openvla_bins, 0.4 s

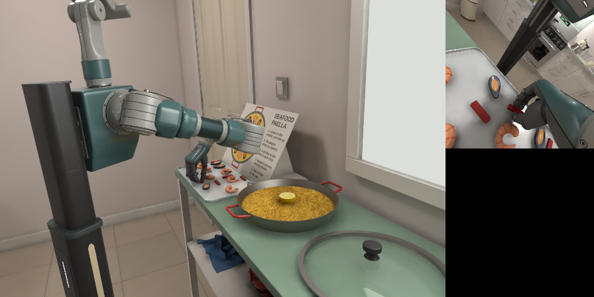R -96 122 1277, 7 96 27, -78 22 -59, 11, tips 15 32 125, 24 57 126, 6 58 125, -10 41 65, -21 39 59. Base. Camera 475, -7 -96 -27

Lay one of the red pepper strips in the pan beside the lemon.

128 123 126 128 128 128 0 129 131 126 128 126 127 128 125 127 128 128 125 129 129 125 128 128 128
